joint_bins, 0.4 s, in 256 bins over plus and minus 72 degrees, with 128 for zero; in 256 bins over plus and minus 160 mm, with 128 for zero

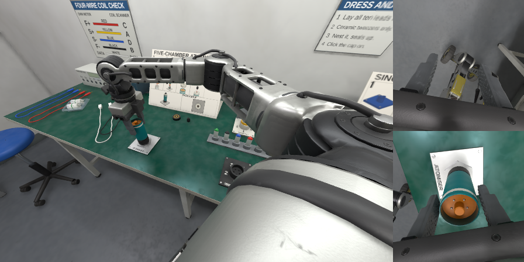R joints 87 30 -87 78 -93 91 -164, 525 -155 104, 0 0 -100, 53 -85 0, 54. L joints 118 79 -99 122 -75 103 -111, 332 333 211, -1 0 -100, 43 -91 0, 57. Torso joints 364. Base. Head -44 44. Camera 99 -57 441, 52 -50 -70, -70 -72 0

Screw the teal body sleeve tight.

128 128 128 128 128 128 127 74 128 128 128 128 128 128 128 133 128 128 128 128 128 128
